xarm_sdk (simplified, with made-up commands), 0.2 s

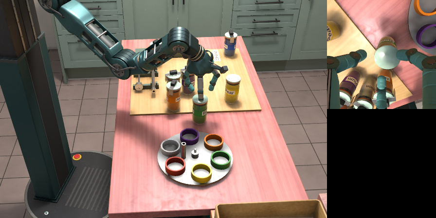R 621 -87 129, 7 5 -100, -79 -61 -8, 60, tips 0 -39 152, 33 19 152, -33 19 152. Base. Camera 757 -1255 962, -18 77 -61, 98 22 -2
arm.set_servo_cartesian([621.3, -87.2, 129.1, -175.2, -0.3, -52.6])
arm.set_gripper_position(346)
arm.move_thumb(0.0, -38.6, 152.2)
arm.move_index(33.2, 19.2, 151.9)
arm.move_middle(-33.2, 19.1, 152.1)
base.move(0.0, 0.0, 0.0)

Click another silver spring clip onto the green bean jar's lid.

arm.set_servo_cartesian([632.5, -35.9, 143.0, -175.7, -0.8, -50.1])
arm.set_gripper_position(231)
arm.move_thumb(0.0, -27.6, 152.2)
arm.move_index(23.2, 14.2, 151.9)
arm.move_middle(-23.2, 13.1, 152.1)
base.move(-0.1, 0.0, 0.0)
